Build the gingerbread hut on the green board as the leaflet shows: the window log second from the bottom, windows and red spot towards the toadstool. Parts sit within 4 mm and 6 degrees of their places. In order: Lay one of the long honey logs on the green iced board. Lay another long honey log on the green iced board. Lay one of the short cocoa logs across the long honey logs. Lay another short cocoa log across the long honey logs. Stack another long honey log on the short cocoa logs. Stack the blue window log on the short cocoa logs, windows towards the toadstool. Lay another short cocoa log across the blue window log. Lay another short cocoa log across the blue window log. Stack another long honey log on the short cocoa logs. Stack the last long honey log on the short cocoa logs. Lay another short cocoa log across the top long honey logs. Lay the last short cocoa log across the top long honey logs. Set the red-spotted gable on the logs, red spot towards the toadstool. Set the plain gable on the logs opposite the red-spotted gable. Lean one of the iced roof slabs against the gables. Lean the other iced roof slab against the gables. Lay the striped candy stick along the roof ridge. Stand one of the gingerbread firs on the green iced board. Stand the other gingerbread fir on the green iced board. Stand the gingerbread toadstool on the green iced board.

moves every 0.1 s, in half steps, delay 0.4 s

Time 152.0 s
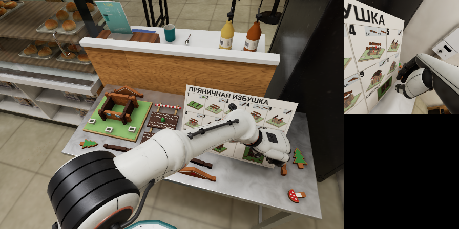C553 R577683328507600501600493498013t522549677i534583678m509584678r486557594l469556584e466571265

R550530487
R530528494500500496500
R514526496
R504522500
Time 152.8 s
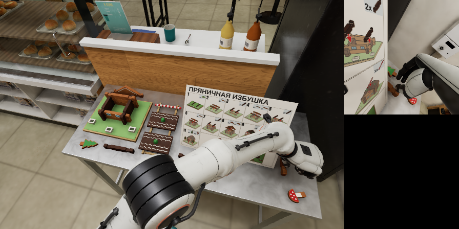C553 R604695322508600500599492491013t522549677i534583678m509584678r486557594l469556584e486586270

hold
hold
R496498500
hold
hold
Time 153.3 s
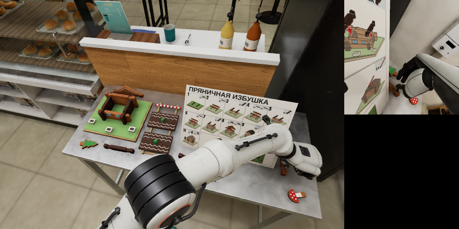C553 R604696322509600500599491491013t522549677i534583678m509584678r486557594l469556584e487587271

R498496498
hold
R498498498
R498504500
R498510502
R498512502
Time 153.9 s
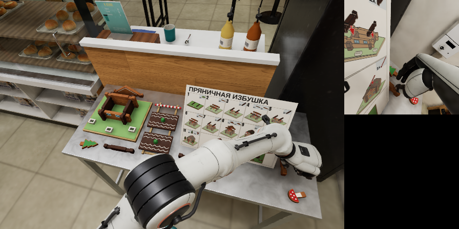C553 R604696322509600500599491491013t522549677i534583678m509584678r486557594l469556584e487587271

R498510500
R496508494
R496504486
R494500476
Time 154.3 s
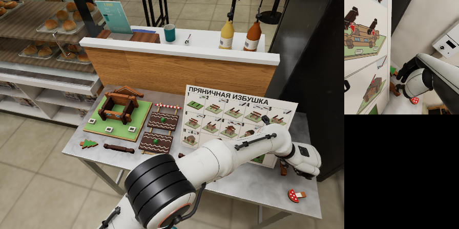C553 R604697322509600500599491491013t522549677i534583678m509584678r486557594l469556584e487587271

R490498468
R485498460
R487496456
R487498454
